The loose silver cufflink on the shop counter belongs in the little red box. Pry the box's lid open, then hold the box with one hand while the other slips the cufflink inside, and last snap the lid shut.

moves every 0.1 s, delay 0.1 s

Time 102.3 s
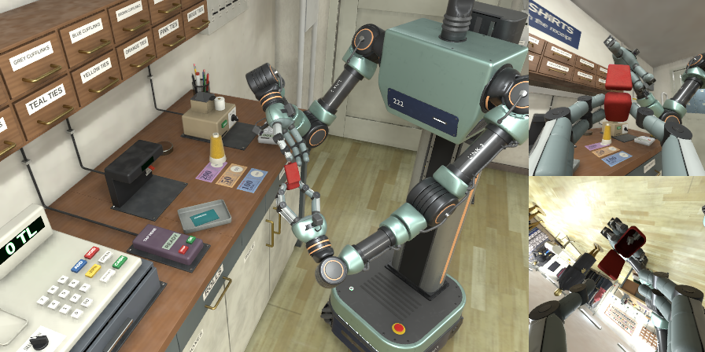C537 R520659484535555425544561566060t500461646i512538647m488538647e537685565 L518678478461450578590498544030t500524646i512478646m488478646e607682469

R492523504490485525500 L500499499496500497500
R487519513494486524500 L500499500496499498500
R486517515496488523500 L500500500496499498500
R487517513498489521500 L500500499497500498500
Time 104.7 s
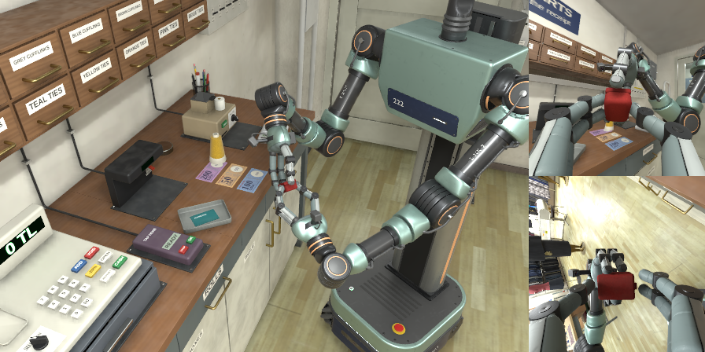C537 R514676481516567428471573562060t500461646i512538647m488538647e550691560 L517679476458462582590497544029t500524646i512478646m488478646e609683468

hold
R501499500
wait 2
Rt500504500i500496500m500496500
Rt500505500i500495500m500495500
Rt500505500i500495500m500495500
Rt500505500i500495500m500495500
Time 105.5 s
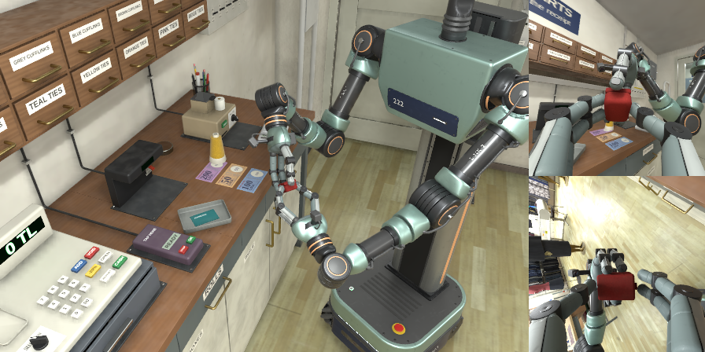C537 R515676481516567428471573562055t500463646i512536647m488536647e550691560 L517679476458462582590497544029t500524646i512478646m488478646e609683468

Rt500505500i500495500m500495500
Rt500501500i500495500m500495500
Rt500501500i500499500m500499500
Rt500507498i500496499m500495499
Rt500514497i500492498m500491498
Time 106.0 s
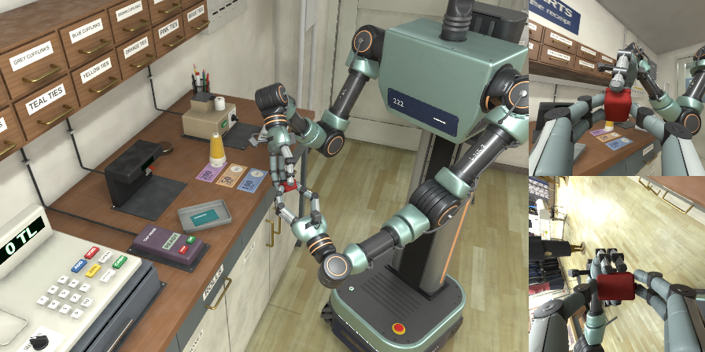C537 R514676481516567428471573562048t500466646i512531647m488531647e550691560 L517679476458462582590497544029t500524646i512478646m488478646e609683468

Rt500518495i500488497m500488497
hold
Ri500488497m500487497
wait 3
R501499501
hold
hold
R500499502 Lt500491498i500507498m500507498
L501499501t500500501i500501500m500501500
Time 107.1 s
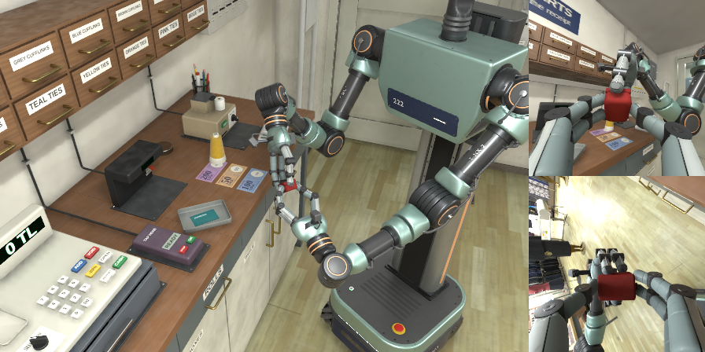C537 R515676481516567428471573562045t500468645i512530646m488530647e550691560 L517679477458462582590497544029t500524646i512478646m488478646e608683468

Lt500501500i500499500m500498500
Lt500502499i500497500m500497500
Lt500503499i500496500m500496500
R501499501 Lt500507500i500493500m500494500
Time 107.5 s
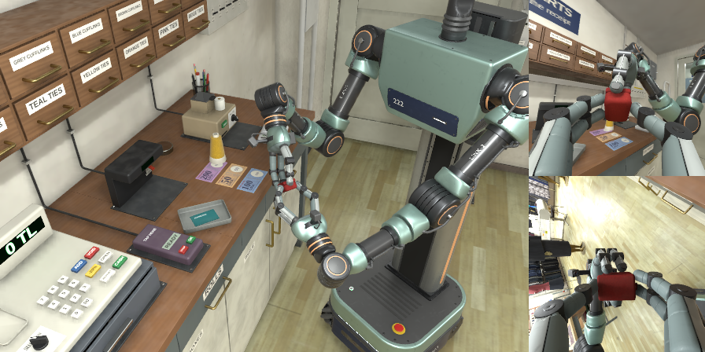C537 R514676481516567428471573562045t500468645i512530646m488530647e549691561 L517679477458462582590497544034t500527646i512476647m488475647e608683468

R499497505 Lt500505500
R496495511 Lm500496500
R489491521501501501500
R482489529502502501500
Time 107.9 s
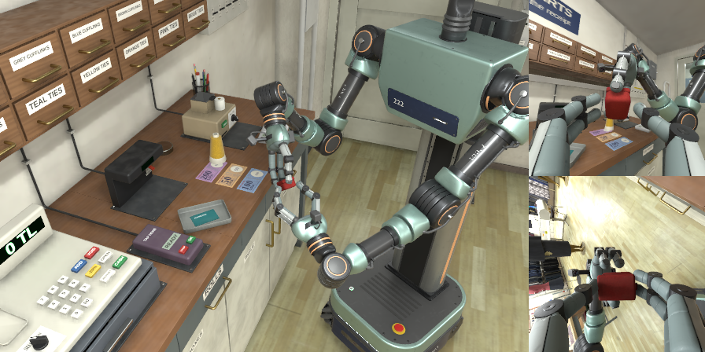C537 R513675483516567428471573562045t500468645i512530646m488530647e547691563 L517679476458462582590497544045t500532646i512469647m488470647e608683468

R470490534504505503500
R460493536507509505500
R452494536510512507500
R451496533511514509500
